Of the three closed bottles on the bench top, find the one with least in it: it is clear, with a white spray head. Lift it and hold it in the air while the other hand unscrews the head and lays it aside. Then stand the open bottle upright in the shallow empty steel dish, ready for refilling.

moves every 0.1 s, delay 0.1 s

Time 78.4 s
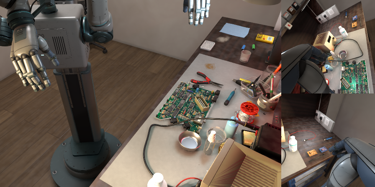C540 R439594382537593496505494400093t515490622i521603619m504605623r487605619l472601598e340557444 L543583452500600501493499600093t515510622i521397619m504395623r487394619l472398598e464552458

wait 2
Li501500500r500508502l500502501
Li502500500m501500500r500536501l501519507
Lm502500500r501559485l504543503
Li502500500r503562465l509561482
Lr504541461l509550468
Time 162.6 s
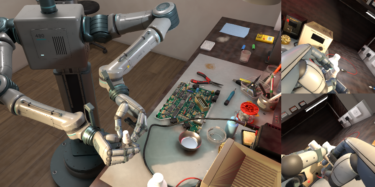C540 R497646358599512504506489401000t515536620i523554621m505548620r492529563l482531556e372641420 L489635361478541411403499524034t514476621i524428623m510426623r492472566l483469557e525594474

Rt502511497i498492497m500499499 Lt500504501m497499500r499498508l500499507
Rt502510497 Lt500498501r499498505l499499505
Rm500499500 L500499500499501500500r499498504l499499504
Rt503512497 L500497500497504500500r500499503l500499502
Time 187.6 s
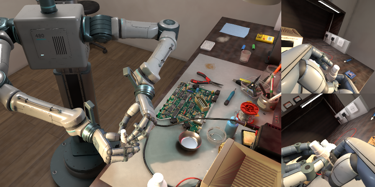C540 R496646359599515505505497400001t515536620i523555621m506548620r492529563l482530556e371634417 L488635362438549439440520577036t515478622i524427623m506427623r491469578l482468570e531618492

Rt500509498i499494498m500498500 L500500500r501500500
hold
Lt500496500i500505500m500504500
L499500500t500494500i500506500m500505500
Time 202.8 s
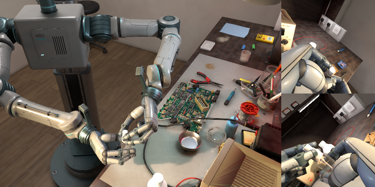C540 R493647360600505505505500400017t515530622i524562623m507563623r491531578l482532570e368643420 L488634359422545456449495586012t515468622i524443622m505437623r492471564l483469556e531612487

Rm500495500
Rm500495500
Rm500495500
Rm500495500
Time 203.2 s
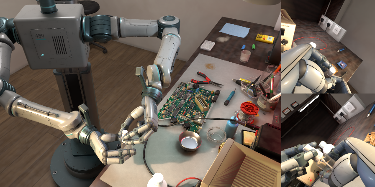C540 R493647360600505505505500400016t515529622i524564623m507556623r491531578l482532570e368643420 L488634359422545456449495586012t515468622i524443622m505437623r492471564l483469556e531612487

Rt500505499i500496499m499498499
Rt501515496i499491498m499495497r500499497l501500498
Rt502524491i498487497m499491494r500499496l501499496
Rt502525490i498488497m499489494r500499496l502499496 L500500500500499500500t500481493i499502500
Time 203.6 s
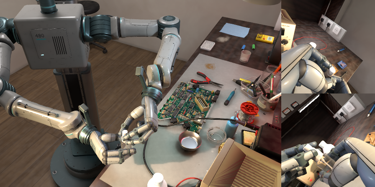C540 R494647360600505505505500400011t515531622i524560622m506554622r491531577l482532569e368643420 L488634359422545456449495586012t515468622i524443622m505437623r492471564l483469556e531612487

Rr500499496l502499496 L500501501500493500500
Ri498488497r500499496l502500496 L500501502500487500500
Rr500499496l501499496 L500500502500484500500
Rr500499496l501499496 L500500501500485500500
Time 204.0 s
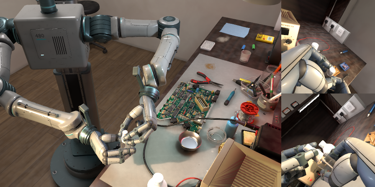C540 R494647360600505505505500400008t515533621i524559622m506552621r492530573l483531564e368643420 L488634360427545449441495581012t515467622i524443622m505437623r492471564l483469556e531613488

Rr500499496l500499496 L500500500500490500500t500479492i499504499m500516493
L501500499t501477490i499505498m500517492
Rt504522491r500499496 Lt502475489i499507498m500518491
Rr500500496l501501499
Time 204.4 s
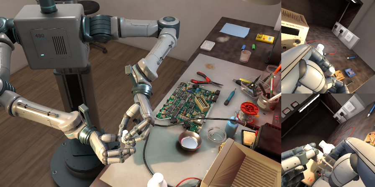C540 R493647360600505505505501400008t514533621i524559622m506552621r492529569l483530559e368643420 L488634360434545440430494572012t514467622i523443622m505437623r492471564l483469556e531613489

Lt501481493i499505499m500514494r500500499
Ri498488496r500500496l500501499 Lt500494498i499501499m500505498
Lt500501500i500498500m500499500r499500500l499500500
Lt500503500i501494501m500497500r499500500l499500500
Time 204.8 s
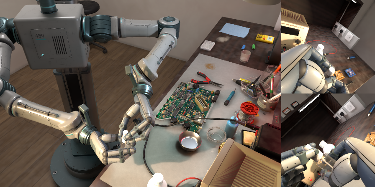C540 R494647360600505505505501400007t515534621i524559622m506552621r492529566l483531557e368643420 L488634360434545440430494572013t514468622i523443622m506436623r492471564l483469556e531613489

Lt499505500i500494500m499495500r499500500l501500500
Lt499509500i500487501m500492500r500500503l501500502
Lt500509499i500492500m500494499r500499509l501500506
Lt500506499i500494500m501497499l500500507
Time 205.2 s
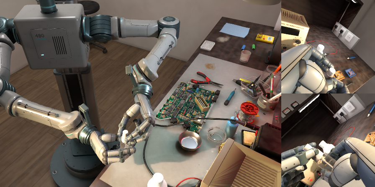C540 R494647360600505505505501400006t515534620i523558622m506552621r492529565l483531557e368643420 L488634360434545440430495571024t515473622i524436622m505431623r491472565l483469556e531613489

Lt501501500i500498500m501500500l500499510
Rm500492497r500500498 Lt500498500r500498506
hold
hold
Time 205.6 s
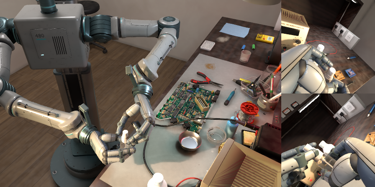C540 R493647360600505505505500400006t515534620i523558622m507552621r492529564l483531557e368643420 L488634360435545440430495571033t515477622i524430623m506429623r491470575l482468566e531613489

L500500500499500500500r500499502l500499502
L500501501495502500500l500499502
L501503502490505501500
L502503502489506502500l500500502
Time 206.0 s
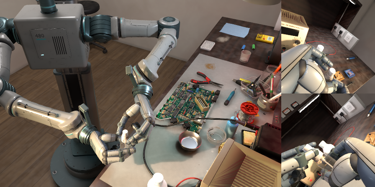C540 R493647360600505505505500400006t515534620i523558622m507552622r492529564l483531557e368643420 L488634360433542439432498573032t515476622i524429623m506429623r491468578l482467569e531615490

L503503502488506502500
L503503501488506501500
L501503501490505501500l500500501
L500502501494503501500
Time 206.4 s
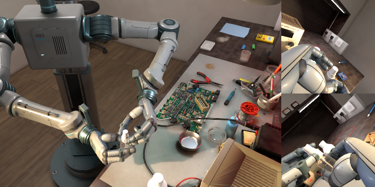C540 R494647360600505505505500400006t515534620i523558622m507552622r492529564l483531557e368643420 L489635360427531439438508578032t515476622i524429623m506429623r491468579l482468570e531618492

L500500501
hold
hold
L500500501t500496500i500504500m500506500
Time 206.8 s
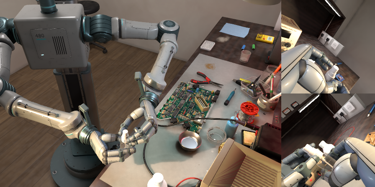C540 R493647360600505505505500400006t515534620i523558622m507552622r492529564l483531557e368643420 L489635361425527440440512579032t515476622i524429623m506429623r491468579l482468570e531619493

L499501502
Lt500496500i500504500m500506499
Lt500496500i500504500m500506499
Li500504500m500506500
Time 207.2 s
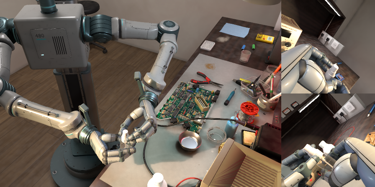C540 R494647360600505505505500400006t515534620i523558622m507552622r492529564l483531557e368643420 L488635362425527440440512579024t515473622i524433623m506434623r491468579l482468570e531620493

Lt500497500i500504500m500502500
Lt500501500i500505499m500499500
Li500505499
Lt501494498i499502499m500505498r500501499
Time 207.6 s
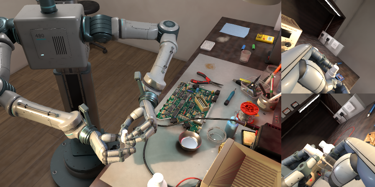C540 R493647360600505505505500400006t515534620i523558622m507552622r492529564l483531557e368643420 L488635361425527440440512579020t515471622i524437623m506436623r491468579l482468570e531620493

Lt502479493i498507498m499512496r500501496l501501498
Rm498491495 Lt504468486i497513496m499517493l501501496
Lt504466484i498517495m499518492r500501496l502501496
Lt504468484r500501496l502501496
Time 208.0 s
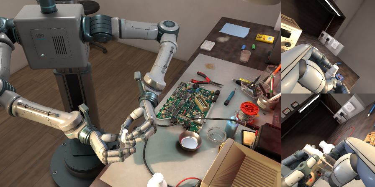C540 R494647360600505505504500400006t515534620i523558622m507552622r492529564l483531557e368643420 L488635361425527440440512579016t515469621i523439622m506437623r491469576l482469567e531620493

Lm499518491r500501496l501500496
L499500500500499500500r500501496l501501496
R500500500500505500500 L498501501500490500500r500501496l501501496
R499500500500511500500 L497501502500481499500r500501496l501500496
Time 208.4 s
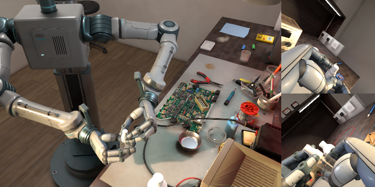C540 R493647360600505503503500400006t515534620i523558622m507552621r492529564l483531557e368643420 L488636361427528438438511578015t516469621i525439623m508438623r492470572l484469562e530622494

R499499501500513500500 L497499503500477499500e501493494
R499500500500514500500 L498498503500475500500t503469485m497519491r500501496
R498501499500516500500t504519493i498489497e510507506 L498498502499471500500r500501496l500500498e497439463
R497500500501517500500 L497497501498470500500
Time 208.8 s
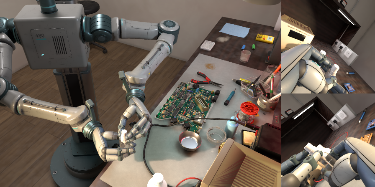C540 R494646359599505484484500401004t516536620i523558622m507551621r492529564l483531557e372645422 L488636362453528416415512552015t516468621i525438623m509437623r492471569l484469559e530609486

R496501500501512500500 L495499500499479500500r500500496
Rt502518493i497485495m499493496
Rm499495497 L503500499t505471487i496518494m496520489
hold
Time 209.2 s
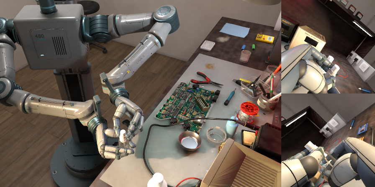C540 R493646359596506472472500404004t517536620i523560622m507550621r492529563l483531557e374645423 L486635362473528408406512531015t515467620i525438623m509437624r492472566l484470557e526597475

Lt504475489i496516495m498518491
Rt500517494 Lt502489497i498506499m502508497r500500499
Lt501500500i500498501m503497502r500500501
R499500500500501499500 Lt500502500i501495501m501494502r500500501
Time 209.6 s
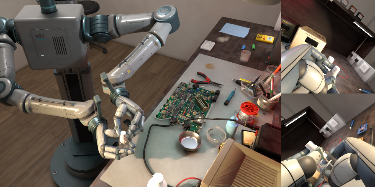C540 R493647358596506471471501404003t517536620i522559622m506550620r492529562l482531556e374646423 L487635362474527407405512530014t514469621i524439623m506440622r492472566l484470557e526597475

L502501499500499500500t500503499i501493500m502492501r500500499
Rt499517493m499496498 Lt500507500i500488501m501488500r500500503l500500502
Lt501507500i499491500m500492499l499500508
L500500499t501507501r499497507l499500507
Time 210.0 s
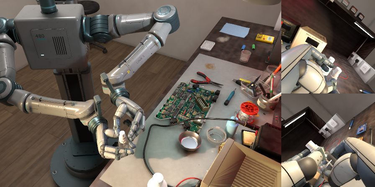C540 R493647358595505471470501404002t517537620i522558622m506550620r492529563l482531557e374646423 L488635362475527407405512529030t514475621i525430624m508430624r492472568l484470558e526597475

Li499500499m499499500r499498506l499498510
Rt499516494 Lt501503501r499498505
Lt501500501m499501500r500499503
Lt500497500r500499503l500499503
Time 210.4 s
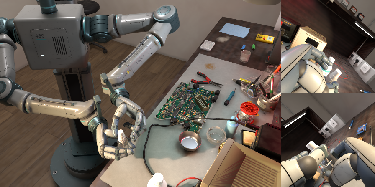C540 R493646359595505471471501404002t515537619i522557621m505550621r492529563l482531557e374646423 L488635362475527407405512529039t515481622i524428623m507427623r491469576l482468567e526597475

hold
hold
Lt500497500l500500502
hold
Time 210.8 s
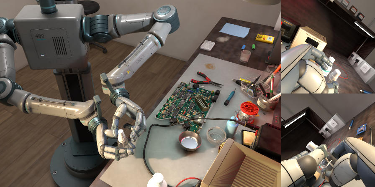C540 R493647358595505471470501404002t514537620i522557621m505551621r492529563l482531557e374646423 L488635362475527407405512529037t515480622i524428623m506428623r491468578l482468569e526597475

Lt500497500
Lt500497499
Lt500497499
Lt500497499
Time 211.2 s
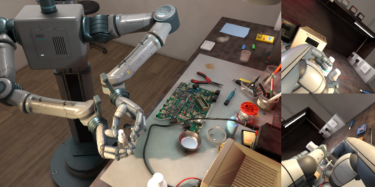C540 R493647358595505471470501404002t514537620i522557621m505551621r492529563l482531557e374646423 L487635362475527407405512529036t515479622i524428623m506428623r491468578l482468570e526597475

R500500501500496500500 L501500499501503499500
R501500501500492501500 L502500499502507499500t500497500
R501500500500487502500 L503500499502511498500
R502500501500484503500 L503500500503514497500t500497500
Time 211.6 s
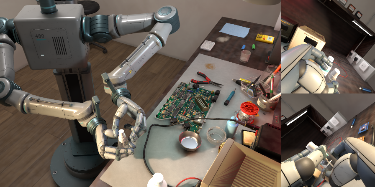C540 R493647359597506476476501403002t514537620i522557621m505551621r492529563l482531557e373645422 L488635362470529409407512534035t515479622i524428623m506428623r491468578l482468570e528599478

R502500501500482503500 L502500499504516498500
R502500502500482502500 L501501499504517498500
R501500501500482502500 L501501499504517497500t499498499e502536520
R501499501500482503500 L501500499503516497500t499499499
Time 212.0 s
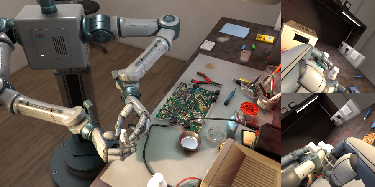C540 R494647361600510501501500400002t514536620i522556621m505551621r492529563l482531557e368641419 L488635362452535419417513555033t515477622i524428623m506428623r491468578l482468570e531614489

R501499501500483503500 L502499499503515498500
R501500501501485502500 L501499499502513498500t500501500
R501499501500490502500 L500499499501508499500t500501501
R500499500500497501500
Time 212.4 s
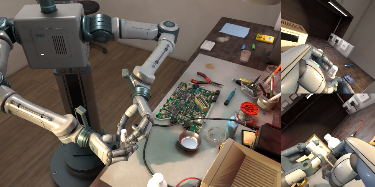C540 R495647362596513526526501403002t513537620i522556621m505551621r492529563l482531557e369633417 L488635362437540433432514572032t515476621i524428623m506428623r491468578l482468570e531620493

hold
hold
L500499501500500497500t500496500i500503500m500504500
L499499502499500494500t500494500i500504500m500505500
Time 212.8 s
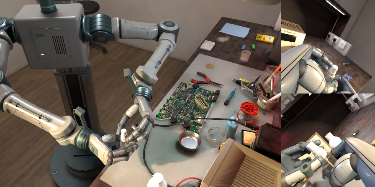C540 R494647362595514528529502404002t513537620i522556621m505551621r492529563l482531557e370632417 L488635362436540435434514573033t515477622i524428623m506428623r491468578l482468570e531620493

Li500504500m500505500
L499500501t500495500i500504500m500505500
Lt500495500i500504500m500505500
Lt500495500i500504500m500505500
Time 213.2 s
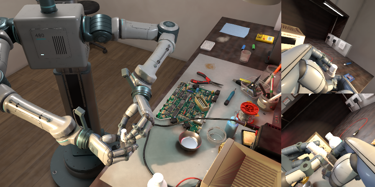C540 R495647362595514528528502404002t513537620i522556621m505551621r492529563l482531557e370632417 L487635362438543434434518573023t515471622i524433623m506434623r491468578l482468570e531621493

Lt500500499i500504500m500501500
Lt500501499i500505499
Lt501491497i499503499m500506498l501500500
Rt503516494m500496498 Lt503475491i498509498m499513495r500501496l501500497
